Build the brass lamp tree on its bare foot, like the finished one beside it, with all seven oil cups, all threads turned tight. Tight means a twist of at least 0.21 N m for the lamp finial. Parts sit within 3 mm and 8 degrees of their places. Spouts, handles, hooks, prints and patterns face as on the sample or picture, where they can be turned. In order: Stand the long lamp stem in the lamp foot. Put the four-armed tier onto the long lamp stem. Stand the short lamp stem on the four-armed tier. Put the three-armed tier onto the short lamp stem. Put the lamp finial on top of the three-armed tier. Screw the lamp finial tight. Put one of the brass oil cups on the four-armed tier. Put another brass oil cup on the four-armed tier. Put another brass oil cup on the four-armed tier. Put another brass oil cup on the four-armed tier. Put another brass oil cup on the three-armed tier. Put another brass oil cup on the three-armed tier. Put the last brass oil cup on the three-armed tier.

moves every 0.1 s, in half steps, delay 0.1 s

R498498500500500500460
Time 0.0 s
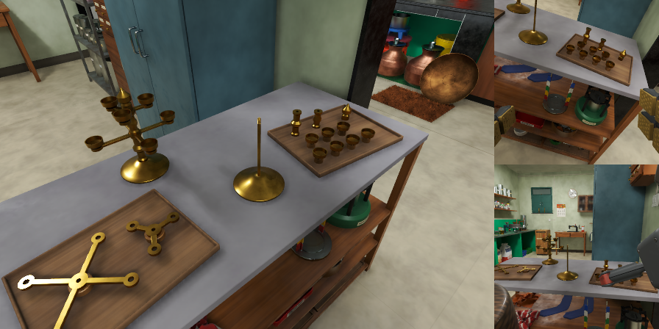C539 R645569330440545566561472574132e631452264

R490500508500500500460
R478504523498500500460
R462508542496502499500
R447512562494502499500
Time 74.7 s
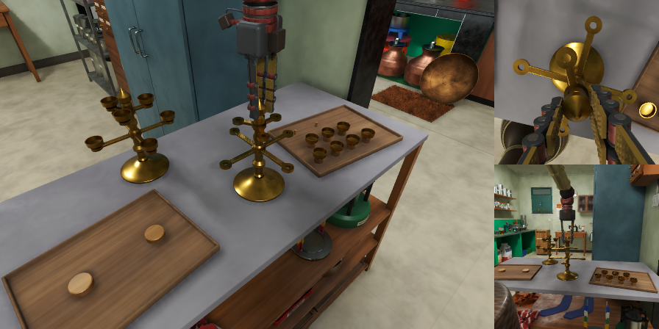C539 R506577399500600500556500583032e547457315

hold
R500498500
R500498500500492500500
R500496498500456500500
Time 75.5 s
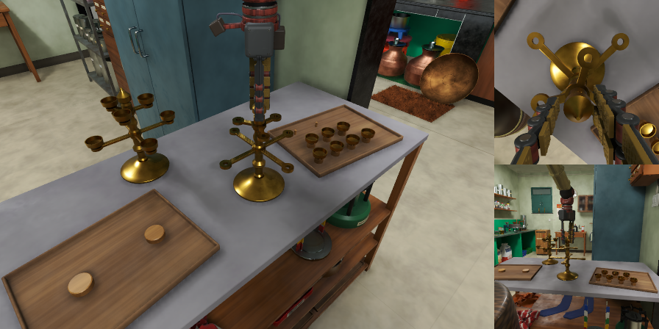C539 R506577399500600499487501599041e547458315

R502496498502394500500
R502496498500394500500
R500496498500394500500
R500498498500394500500
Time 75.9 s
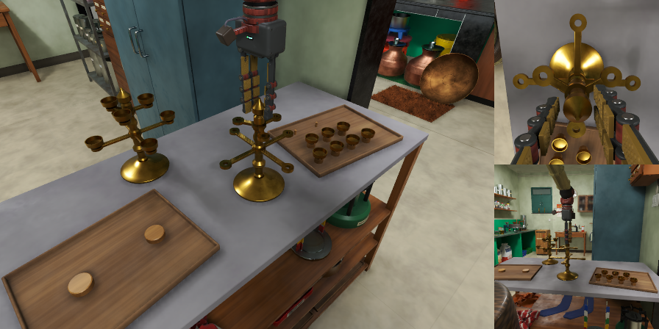C539 R506577399500600500421500561041e547458315

R501496496500394498500
R503496496500394498500
R500496498500394500500
R500496498500394500500
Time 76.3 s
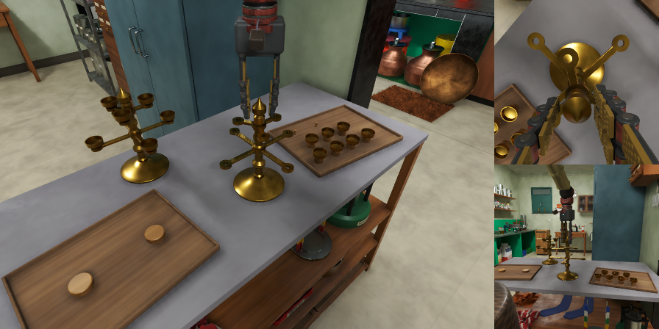C539 R506577399500600500401500486041e547458315

R500496498500394500500
R501498496500394500500
R502498498500394500500
R502496498500394500500
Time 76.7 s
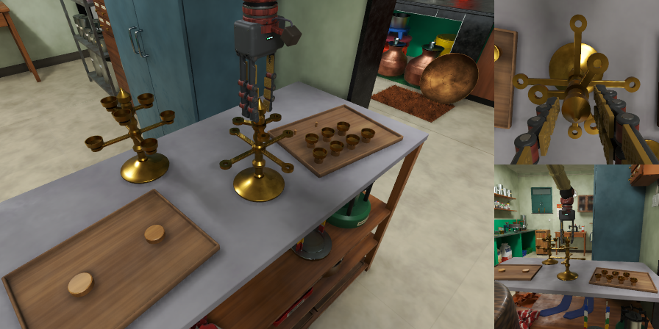C539 R506577399500600500440500420041e547458315

R500496498500394500500
R500496498502394500500
R500496498502394500500
R501496496500394500500
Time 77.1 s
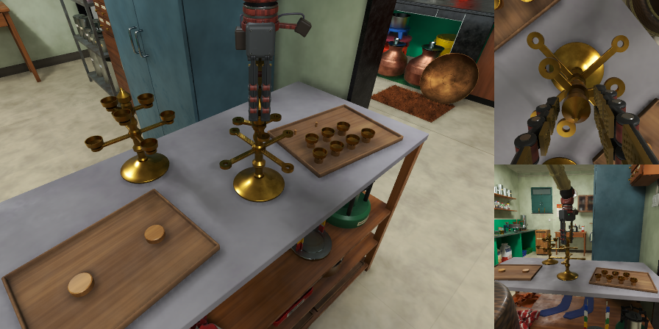C539 R506577399500600500515500401041e548458315

R501496496500394498500
R500496498502394500500
R500496498502394500500
R503496496500394500500
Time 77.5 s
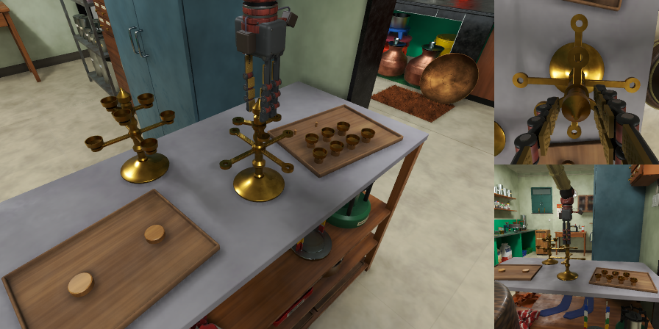C539 R506577399500600500581500441041e548458315

R501498496500402500500
R500498498500438500500
hold
hold
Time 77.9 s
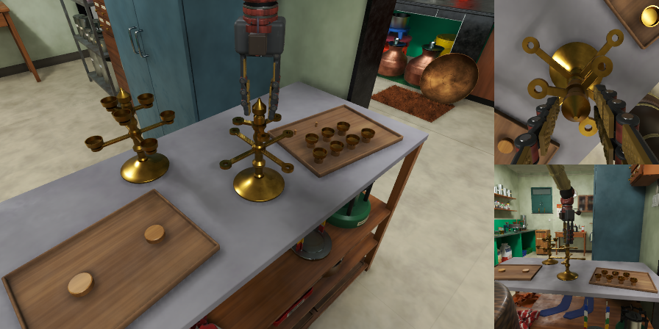C539 R506577399500600500599500485041e547458315

R500496498500500500460
hold
hold
hold
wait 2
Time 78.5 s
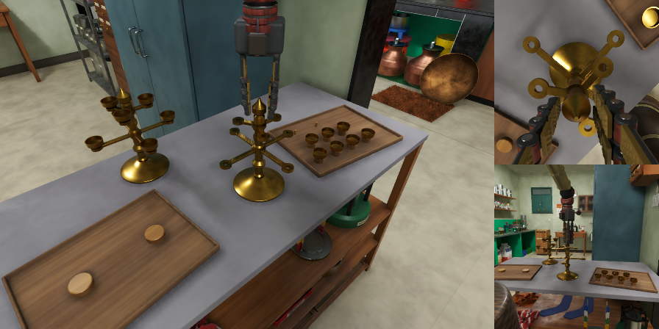C539 R506577399500600499599500485035e547458315

hold
hold
R503496496500508500500
R503496496500544500500
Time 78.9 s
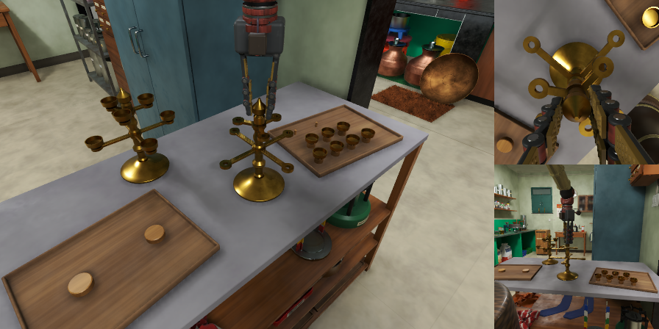C539 R506577399500600500598500483030e547458315

R503496496500584500500
R503496496500602500500
R503496496500606500500
R503496496500608500500
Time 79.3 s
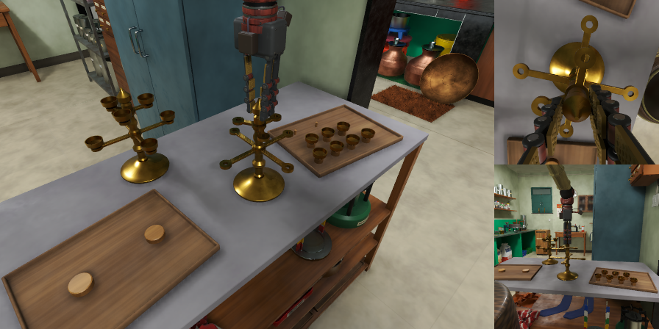C539 R506577399500600500573500431030e548458315

R503496496500608500500
R503496496500606500500
R503496496500606500500
R503496496500608500500
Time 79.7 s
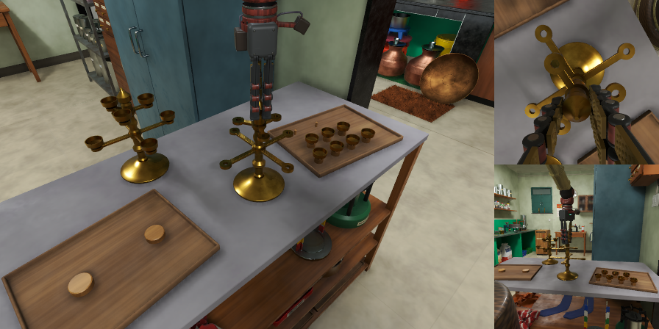C539 R506577399500600500492500400030e548458315

R503496496500608500500
R503496494500608500500
R503496494500608500500
R503496494500606500500
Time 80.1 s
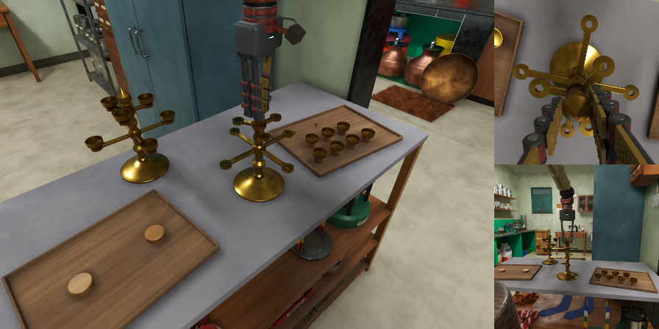C539 R506577399500600500423500436030e548458315

R503496494500606500500
R503496494500608500500
R501496494500608500500
R501496494500608500500
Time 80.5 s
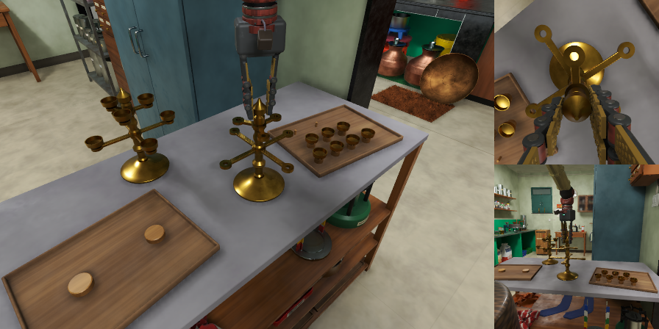C539 R506577399500600500400500509030e547458315

R501496494500608500500
R501496494500606500500
R501496494500606500500
R501496496500608500500
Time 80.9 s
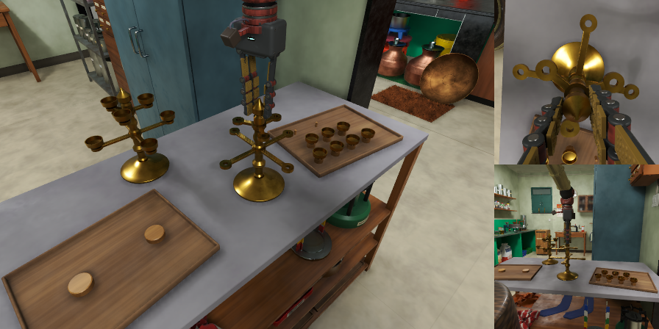C539 R506577399501600500436501577030e547459315

R501496496500608500500
R501496496502606500500
R501496496502606500500
R501496496500606500500
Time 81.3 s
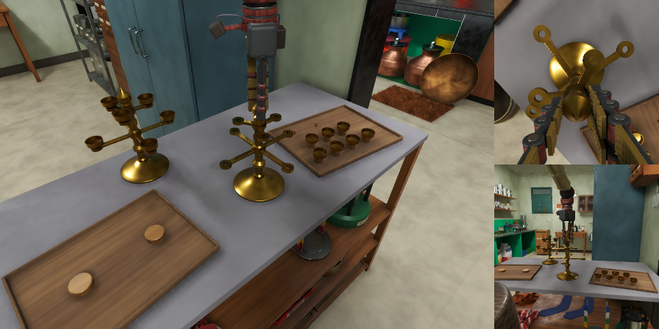C539 R506577399500600500510500599030e547459315

R501496496502600500500
R501496496502562500500
R501496496500522500500
R501496496500504500500
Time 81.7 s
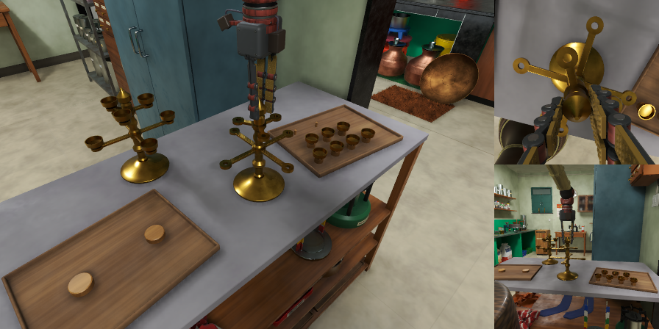C539 R506577399500600500555500584030e548459315

hold
R501496496500500500511
hold
hold
hold
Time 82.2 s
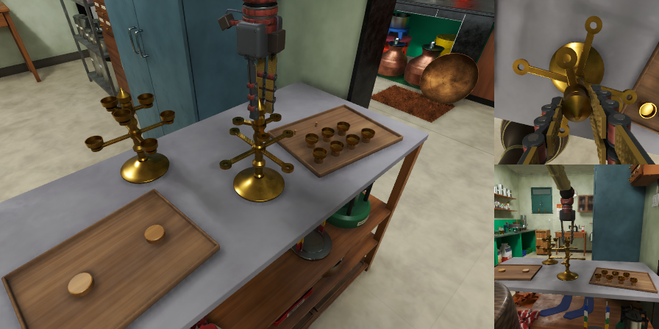C539 R506577399500600500555500583030e548459315

R500496498
hold
R500498498500492500500
R500498498500456500500
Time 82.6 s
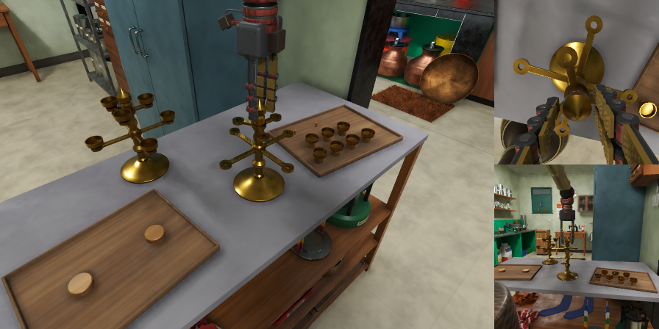C539 R506577399500600500555500584041e547459315

R500496498500416500500
R500496498500398500500
R500496498500394500500
R500496498502394500500
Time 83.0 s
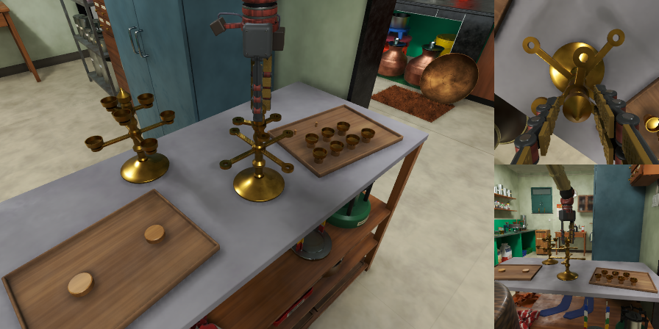C539 R506578399500600499497501600041e547459315

R503496496502394500500
R503496496500394500500
R500496498500394500500
R500498498500394500500
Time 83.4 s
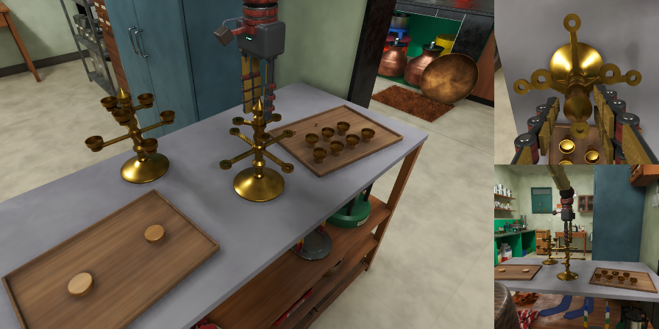C539 R506577399500600500427500568041e548459315

R500496498500394498500
R500496498500394498500
R501496496500394500500
R503498496500394500500
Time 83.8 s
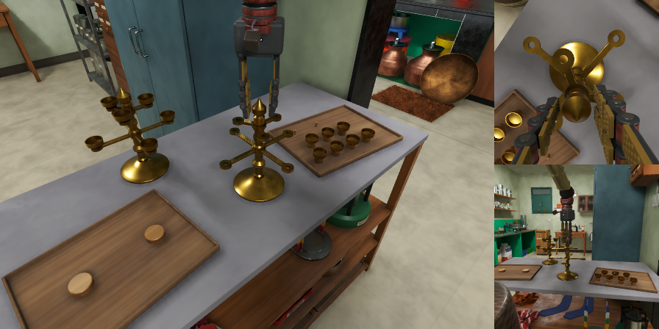C539 R506577399500600500400500496041e548459315

R502496498500394500500
R500496498500394500500
R500498498500394500500
R500498498500394500500
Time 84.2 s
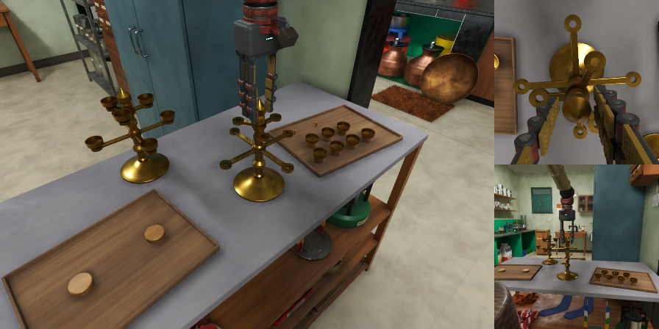C539 R506577399500600500433500426041e548459315

R501496496500394500500
R501496496502394500500
R503496496502394500500
R502496498500394498500
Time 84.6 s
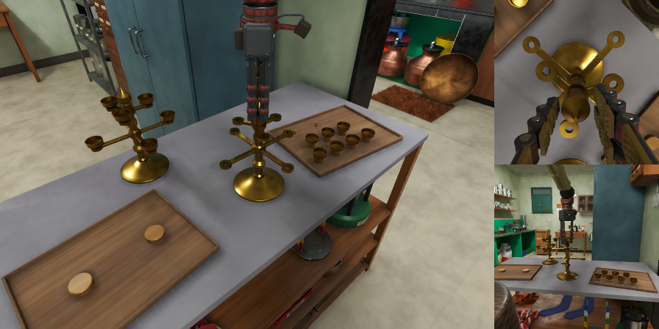C539 R506577399499600500505500400041e548459314

R500496498500394498500
R498498498500394500500
R500498498500394500500
R502496498500394500500
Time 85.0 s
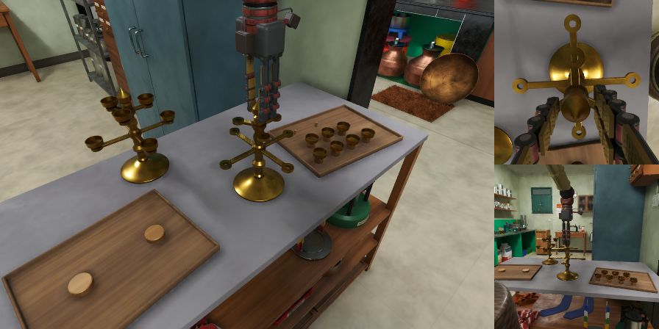C539 R506577399500600500575500434041e548459315

R501496496500402500500
R501496496500438500500
Re494496511
Re494496511
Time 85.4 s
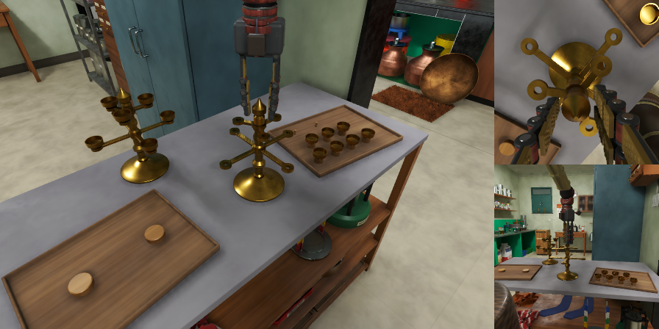C539 R506577399500600499599500485041e547459315

R500498498502500500460
hold
hold
hold
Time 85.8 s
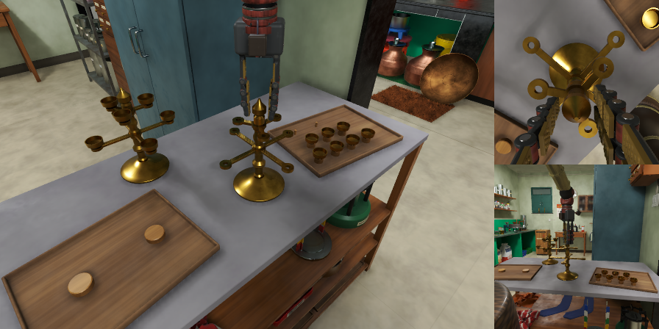C539 R506578399500600500599500485041e547458315

hold
hold
hold
hold
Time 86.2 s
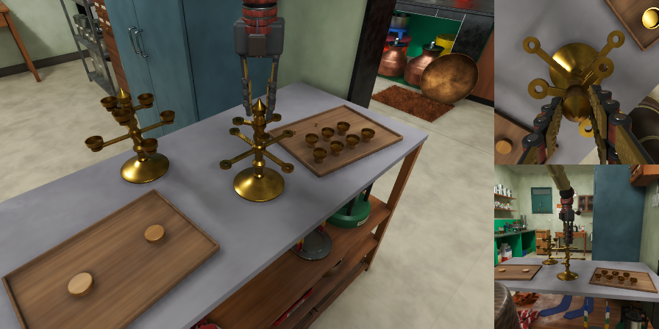C539 R506578399500600500599500485030e547458315

R502496498500508500500
R502496498500544500500
R502496498500584502500
R502496498500602502500
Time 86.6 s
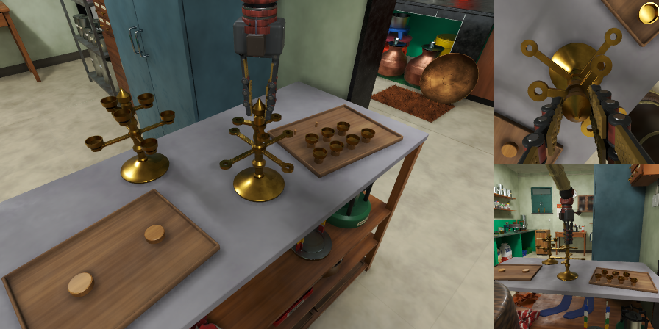C539 R506578399500600500593500463030e547458315

R503496496500606502500
R503496496500606502500
R503496496500606500500
R503496496500606500500
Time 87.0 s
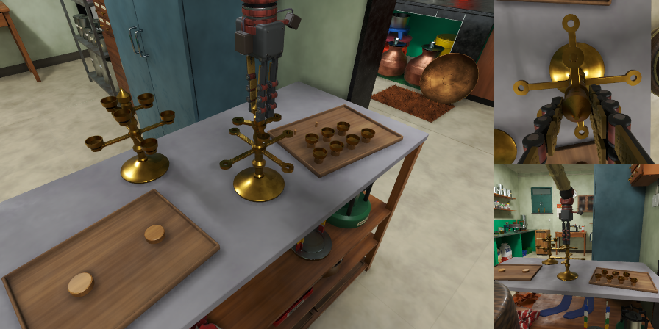C539 R506578399500600500540500408030e547458315

R503496496500606500500
R503496496500606500500
R503496496500606500500
R503496494500606500500
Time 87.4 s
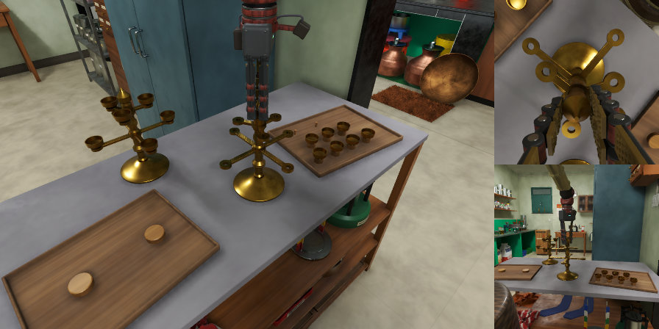C539 R506578399500600500463500407030e547459315

R503496494500606500500
R503496494500606500500
R503496494500606500500
R503496494500606500500
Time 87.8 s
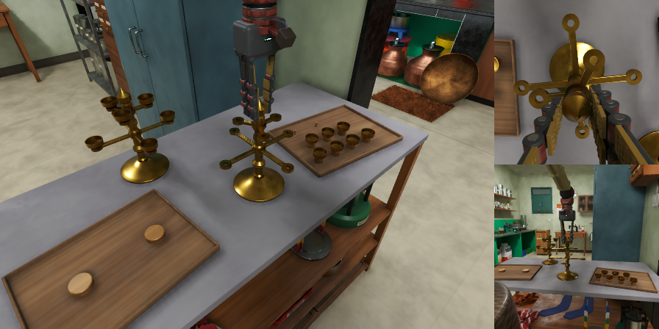C539 R506578399500600500408500461030e547459315

R503496494500606500500
R501496494500608500500
R501496494500608500500
R501496494500606500500
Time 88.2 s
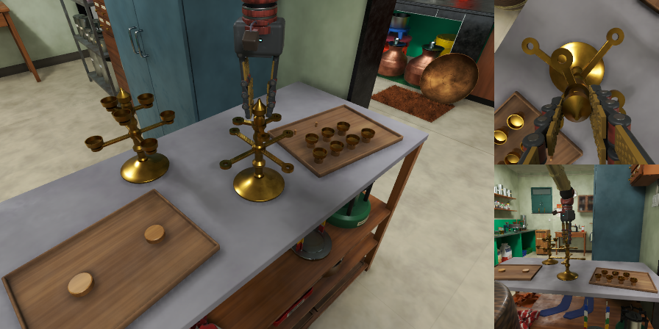C539 R506578399500600500404500529030e547459315

R501496494500606500500
R501496494500606500500
R501496496502606500500
R501496496502606500500
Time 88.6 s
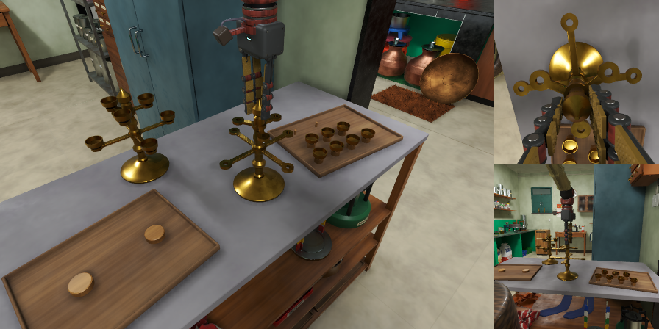C539 R506578399500600500462501593030e547459315

R501496496502606500500
R501496496502606500500
R501496496502598500500
R501496496502562500500
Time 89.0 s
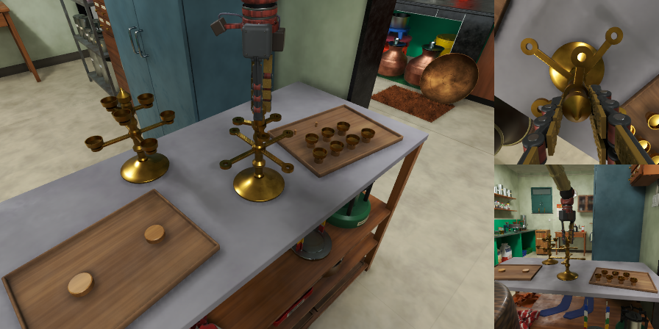C539 R506578399501600499530500595030e547459315

R501496496502524500500
hold
Re491500515
Re491500515
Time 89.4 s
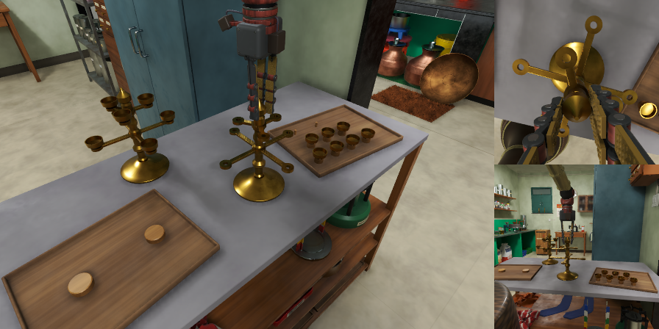C539 R506578399500600500556500583030e547459315

hold
R501496496500498500511
hold
hold
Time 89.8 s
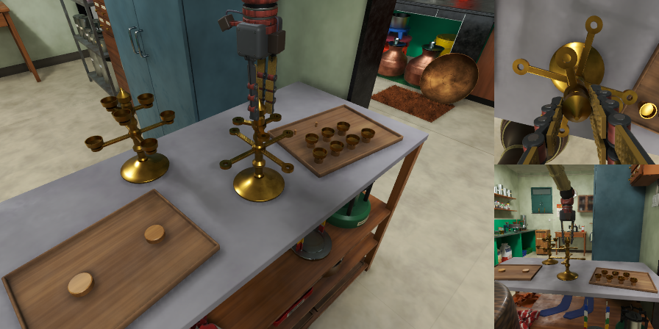C539 R506578399500600499555500584030e547459315

hold
hold
hold
R500498500500494500500
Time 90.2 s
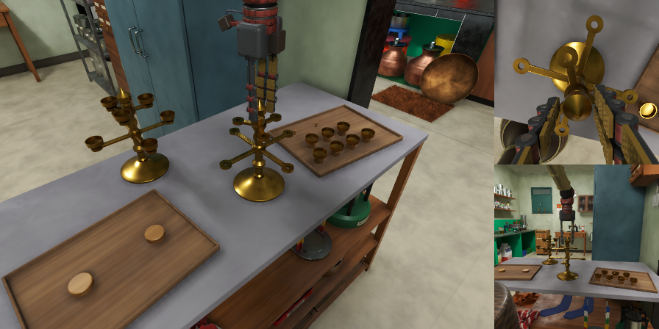C539 R506578398500600499555500584041e547459315

R500498500500456500500
R500496498502416500500
R501496496502398500500
R501496496500394500500
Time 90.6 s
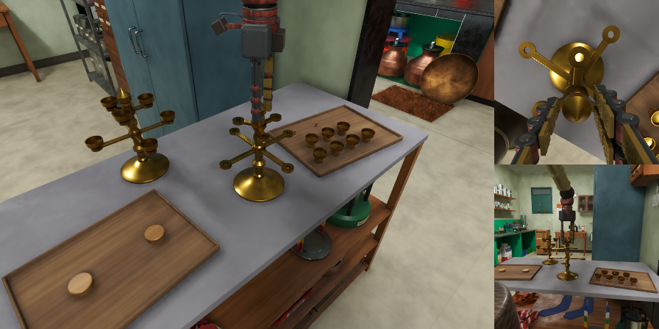C539 R506578399500600500507500600041e547459315

R500496498500394500500
R502496498500394500500
R502496498500394500500
R500496498500394500500
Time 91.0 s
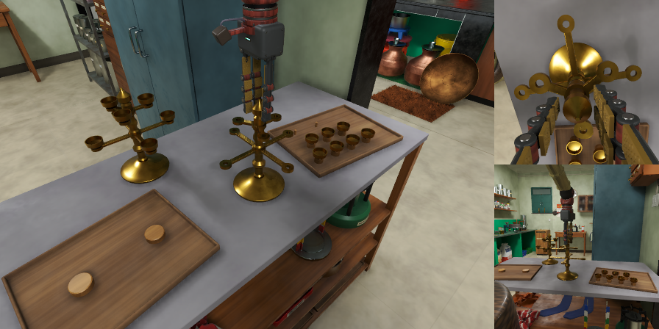C539 R506578399500600500442500581041e547459315

R500496498500394500500
R500496498500394498500
R500496498502394498500
R500496498500394500500
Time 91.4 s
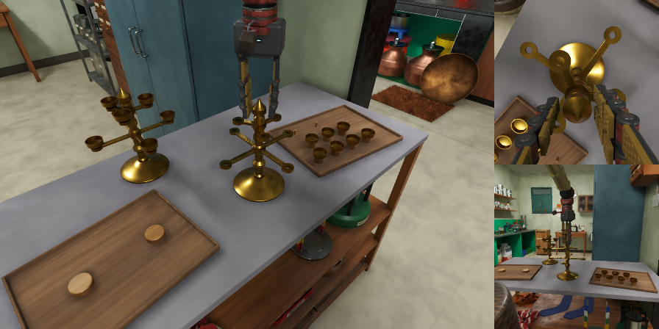C539 R506578399500600500401500515041e547459315

R501496496500394500500
R502496498500394500500
R500496498500394500500
R500496498500394500500
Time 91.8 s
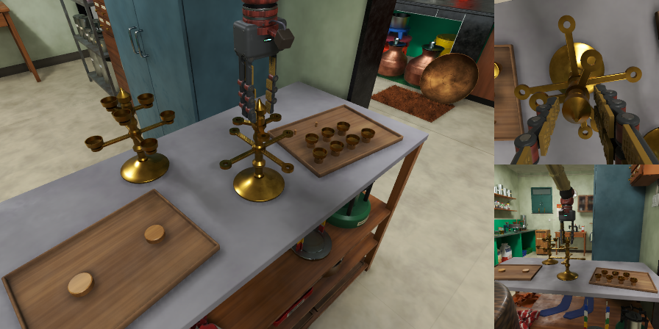C539 R506578399500600500426500433041e547459315

R500498498500394500500
R500496498500394500500
R501496496502394500500
R503496496502394500500
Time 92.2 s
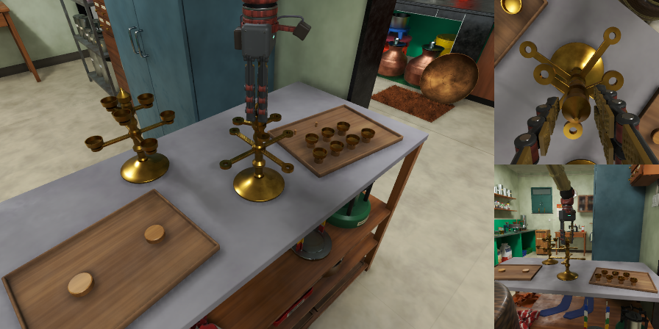C539 R506578399500600500486500401041e547459315

R503498496500394500500
R500498498500394498500
R500498498500394500500
R500496498500394500500
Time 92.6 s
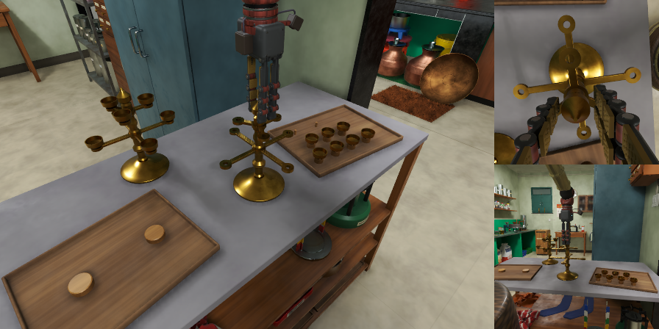C539 R506578399500600500568500427041e548459315

R503496496500396500500
R501496496500402500500
R500496498502438500500
R500496498502478500500
